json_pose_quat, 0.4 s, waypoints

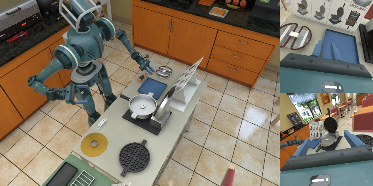R 303 -341 359, 79 61 -7, 60 -79 -12, 110. L 435 323 100, 84 3 -55, 4 -100 1, 30. Base. Camera 1060 -941 1358, -35 58 -74, 86 52 1
{"right": {"position": [0.303, -0.341, 0.359], "rotation": [0.257, -0.705, -0.195, -0.632], "gripper": 0.110}, "left": {"position": [0.435, 0.323, 0.100], "rotation": [0.005, -0.879, -0.023, -0.476], "gripper": 0.030}, "base": [0.000, 0.000, 0.000]}

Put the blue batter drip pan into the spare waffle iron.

{"left": {"position": [0.414, 0.326, 0.076], "rotation": [0.019, -0.911, -0.011, -0.411]}}
